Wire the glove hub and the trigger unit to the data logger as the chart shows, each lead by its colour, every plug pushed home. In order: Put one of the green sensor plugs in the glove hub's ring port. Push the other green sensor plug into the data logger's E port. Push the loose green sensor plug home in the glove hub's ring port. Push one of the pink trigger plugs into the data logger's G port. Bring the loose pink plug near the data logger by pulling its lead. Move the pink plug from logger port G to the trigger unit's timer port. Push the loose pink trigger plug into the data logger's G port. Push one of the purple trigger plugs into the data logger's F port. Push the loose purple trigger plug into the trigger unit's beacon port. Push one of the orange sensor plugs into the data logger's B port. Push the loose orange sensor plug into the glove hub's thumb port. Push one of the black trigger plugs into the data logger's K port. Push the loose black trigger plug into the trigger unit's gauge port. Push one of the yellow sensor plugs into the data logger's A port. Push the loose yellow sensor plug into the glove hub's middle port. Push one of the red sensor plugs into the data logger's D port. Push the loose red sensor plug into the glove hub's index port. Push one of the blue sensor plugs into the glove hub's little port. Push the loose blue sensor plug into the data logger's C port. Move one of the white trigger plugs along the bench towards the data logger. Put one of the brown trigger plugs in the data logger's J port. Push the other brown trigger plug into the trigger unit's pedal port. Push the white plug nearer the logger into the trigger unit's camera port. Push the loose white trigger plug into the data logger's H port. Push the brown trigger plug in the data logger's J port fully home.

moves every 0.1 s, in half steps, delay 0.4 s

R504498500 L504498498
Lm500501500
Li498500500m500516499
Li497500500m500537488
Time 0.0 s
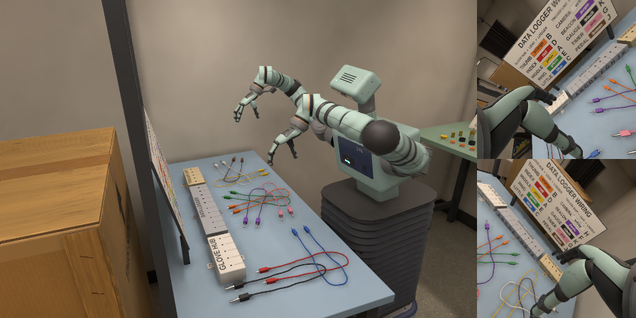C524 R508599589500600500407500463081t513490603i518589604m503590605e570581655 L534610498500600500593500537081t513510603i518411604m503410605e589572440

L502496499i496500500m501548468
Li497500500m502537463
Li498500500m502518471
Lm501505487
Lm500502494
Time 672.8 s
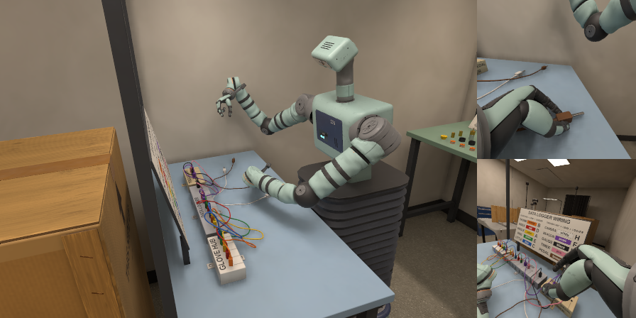C524 R483601616518577439416479449016t512520604i512560606m505536562e538630653 L523675585562564545559500420005t513474605i513449606m506464562e554641488

Lt502482493i503517492
Lt501489496i501510496m500500497
Lm500500497
Lt502490497
Li501511496m500500497
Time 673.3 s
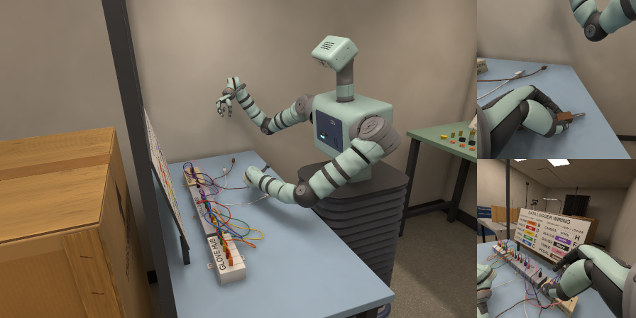C524 R483601616518577439416479449016t512520604i512560606m505536562e538630653 L523675585562564545559500420003t513473604i515451605m506464559e554641488

hold
hold
L502488499t501489497m500500498
L502478499
L502466499
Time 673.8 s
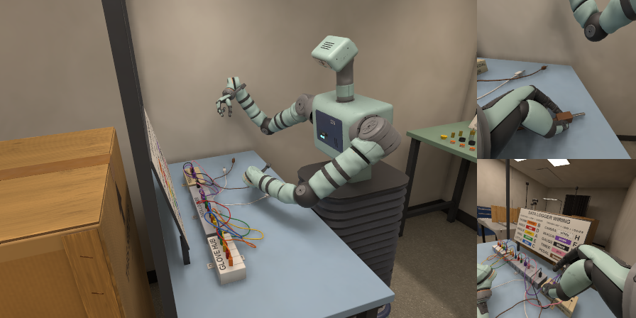C524 R483601616518577439416479449016t512520604i512560606m505536562e538630653 L523675585562564545559500420004t513473604i514451605m506464555e554641488

L502454499501502502500m500499499
L496440500498502505500t502488496i502512496
L489428500494502507500
L479414502492504512500t502485495i502514495
L470404506488506518500t502483494i503517493
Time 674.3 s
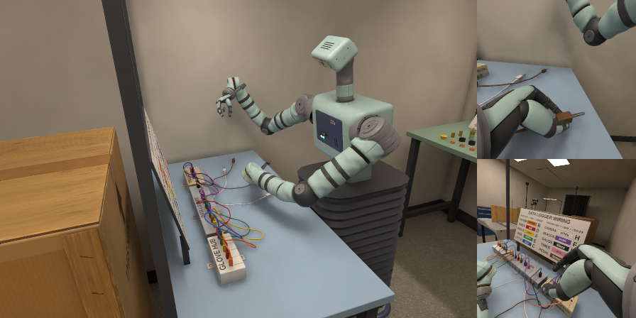C524 R483601616518577439416479449016t512520604i512560606m505536562e538630653 L523668585561565545559500419004t513473604i513451605m506463554e552638486

L466400506485506521500t501485495i502515494
L464398506486506523500t501490497i501511496m500499499
L466398506486506523500
L467404505487506525500
L474428506486510529500t502489497
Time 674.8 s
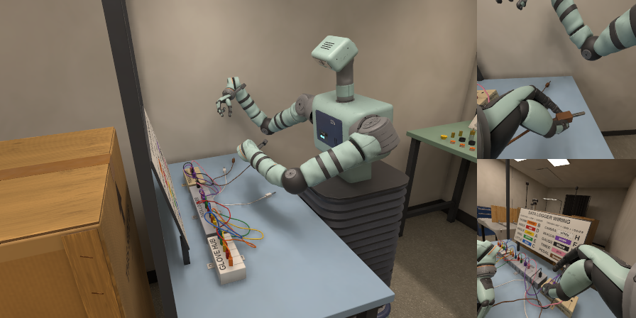C524 R483601616518577439416479449016t512520604i512560606m505536562e538630653 L516645586553577536556500417003t513473604i515451606m506463553e541620487

L482454509487514536500t502488497i502512496
L494484511488518544500t502485495i503514494
L501508513488522550500t502483494i503517493
L503518512491522551500t501485495i502515494
L504520509493520552500t501489497i501511497
